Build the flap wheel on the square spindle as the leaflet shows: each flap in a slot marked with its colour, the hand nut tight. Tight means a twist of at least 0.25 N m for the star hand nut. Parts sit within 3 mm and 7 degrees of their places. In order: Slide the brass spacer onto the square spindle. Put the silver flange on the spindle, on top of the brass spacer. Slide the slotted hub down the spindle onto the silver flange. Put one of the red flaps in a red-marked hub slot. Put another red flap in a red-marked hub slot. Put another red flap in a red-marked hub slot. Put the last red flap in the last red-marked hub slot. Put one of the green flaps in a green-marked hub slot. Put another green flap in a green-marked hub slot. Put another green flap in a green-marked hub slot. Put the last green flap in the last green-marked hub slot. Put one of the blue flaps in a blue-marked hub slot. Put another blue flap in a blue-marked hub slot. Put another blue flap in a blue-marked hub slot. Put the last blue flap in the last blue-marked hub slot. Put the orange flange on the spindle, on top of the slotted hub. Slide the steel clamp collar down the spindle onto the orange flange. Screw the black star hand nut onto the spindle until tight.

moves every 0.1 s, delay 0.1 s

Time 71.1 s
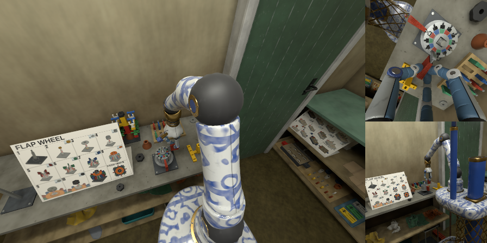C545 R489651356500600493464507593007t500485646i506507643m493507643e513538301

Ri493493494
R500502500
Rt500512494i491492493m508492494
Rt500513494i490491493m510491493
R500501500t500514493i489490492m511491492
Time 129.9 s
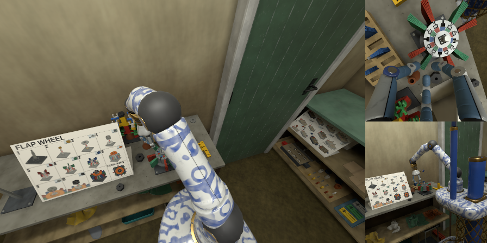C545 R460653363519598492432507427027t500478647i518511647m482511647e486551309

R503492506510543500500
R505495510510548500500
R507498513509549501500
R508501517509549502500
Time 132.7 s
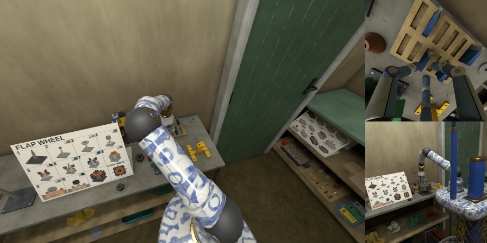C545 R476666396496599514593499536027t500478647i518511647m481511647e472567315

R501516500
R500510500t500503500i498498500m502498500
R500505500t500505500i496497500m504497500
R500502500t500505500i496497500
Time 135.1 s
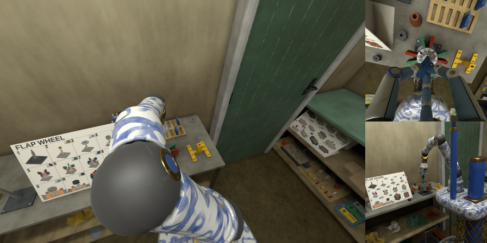C545 R472632347494599515600506500008t500484646i508505644m492506644e486540263

R498524474498510500500t500513493i501491498
R499534489499509501500
R500535497499507501500
R501525500t500515492i499491497
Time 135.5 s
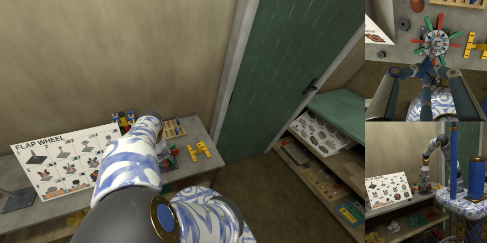C545 R471640334495599515599507486008t500483646i508505644m492506644e485542253

R500513500500501500500t500516492i499490497m500490497
R500505499
R500502500
hold
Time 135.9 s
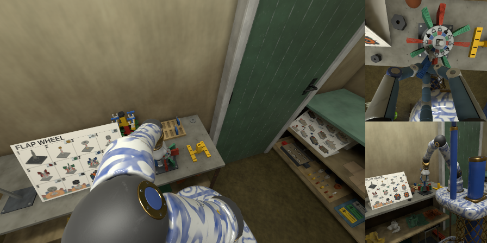C545 R471648334495599514598507482008t500483646i508505644m492505644e482543256

R500500500
hold
hold
hold
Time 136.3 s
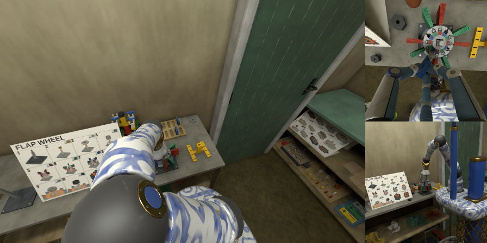C545 R471648334495599514598507482008t500483646i508505644m492505644e482543256

R501502499500501499500
R501504499499503497500
R500505499
R500505500
R500506500
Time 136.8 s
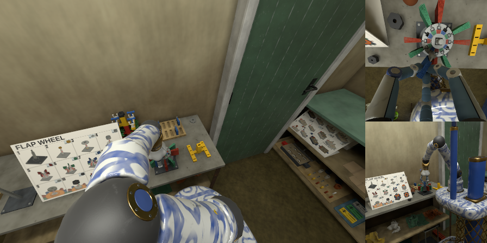C545 R471649334498599514598504480008t500483646i508505644m492505644e480545256

R500506501
R500505501
hold
hold
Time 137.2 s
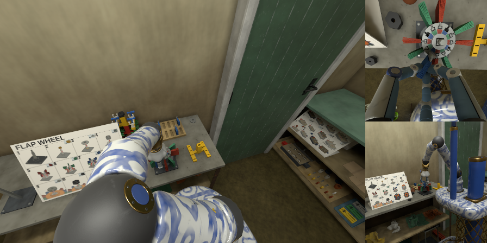C545 R471652334498599514598504480008t500483646i508505644m492505644e479545257

hold
R500508500
R501516500500499500500
R501520500
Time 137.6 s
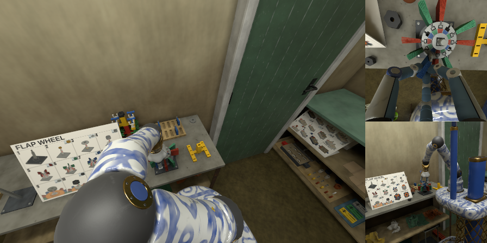C545 R471654334498599514598504480008t500483646i508505644m492505644e478545258

R500519500
R500514500
R500508500
R501503500
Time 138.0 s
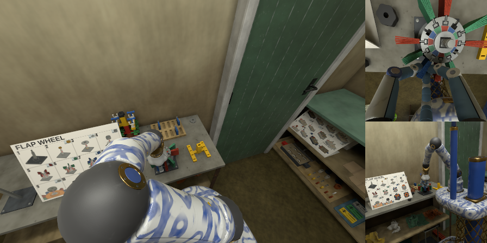C545 R471661334498599513598504481008t500483646i508505644m492505644e475547263

hold
R500500500500499500500
hold
hold
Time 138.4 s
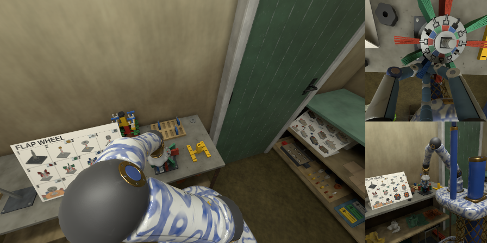C545 R471662334498599514598504482008t500483646i508505644m492505644e475547263

Rt500513494i499493498m500493498
R500500499t500504498i500498499m500497499
R500499498t500499500i501500500m499500500
R499499498t500499500i501501500m499501500
R499498497t500499500i502501500m498501500
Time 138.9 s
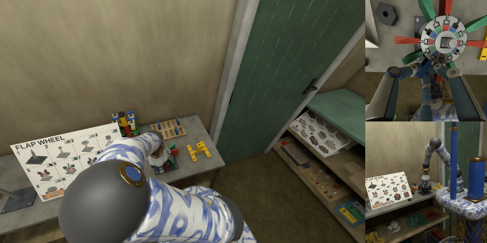C545 R471662334498599514598504482010t500482646i509505644m492506644e475547263

R499496496t500498499i503501500m497501500
R499491496t500495499i507503500m492503501
R499487498t500495500i508504502m491504502
R500485499t500497500i507504502m492504502
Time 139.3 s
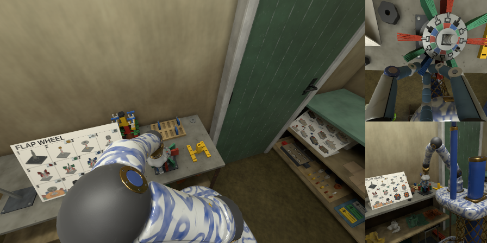C545 R471660332498599514598504482017t500479646i512507644m489508644e477546261

R500482500t500502500i503502502m496502502
R501474502500498500500t500505499i495497499m505497499
R502467505500495499500t500501501i500500501m500500501
R506473519500493499500t500504499i494496498m506496498
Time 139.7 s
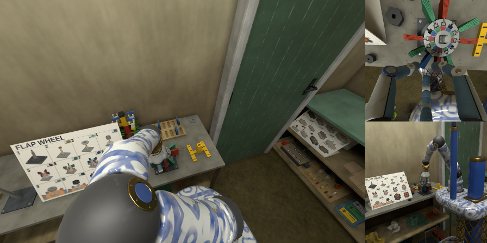C545 R471651333498599514598505483025t500478646i517510646m483511646e481544257

R511484536500491499500t500500501i503502501m497501501
R515494551500490499500
R517500558501489498500
R518504560501489499500t500499500i502501501
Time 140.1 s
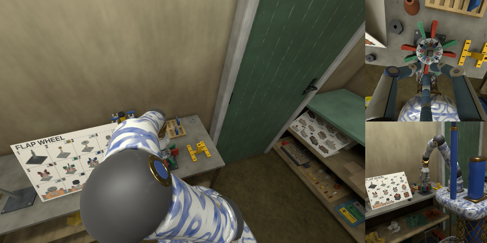C545 R475644346497599513600503495023t500480646i516510646m484510646e483542267

R518507561501489499500
R519508561502490499500
R518510560502490499500
R518512559502489500500
